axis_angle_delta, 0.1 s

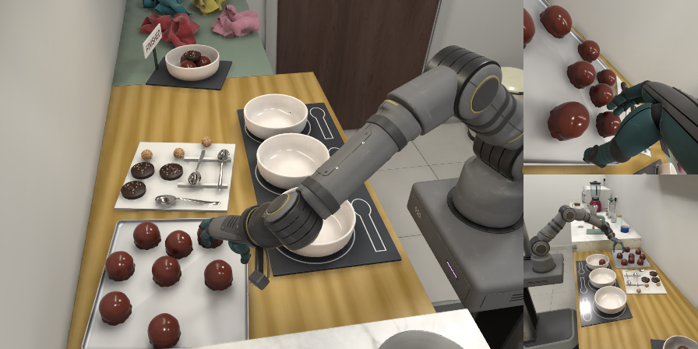R 597 66 70, -1 -29 -96, 79 -59 17, 59, tips 12 4 105, 18 75 106, 3 75 105. Base. Camera 625 615 697, -13 -76 -64, -99 16 0

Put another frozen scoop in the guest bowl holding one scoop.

position: 0.2 0.2 -0.3; rotation: 0.51 -0.84 0.18 0.1; gripper: 5.9; thumb: 0.0 0.0 0.0; index: 0.0 0.0 0.0; middle: 0.0 0.0 0.0
base: 0.0 0.0 0.0
